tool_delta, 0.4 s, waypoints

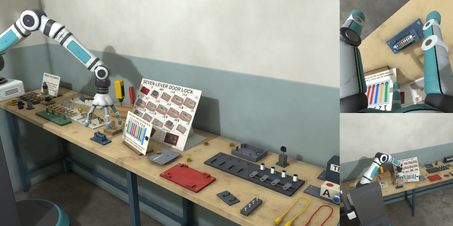R -373 638 1623, -11 99 -12, 68 16 72, 158, tips 0 -89 147, 83 -27 149, 52 72 147, -52 72 147, -86 -28 146. Base. Camera 750, -2 35 94, 100 5 0

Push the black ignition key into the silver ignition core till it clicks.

R501498480499497499485t500514500i493502497m495492500r505492500l511503500
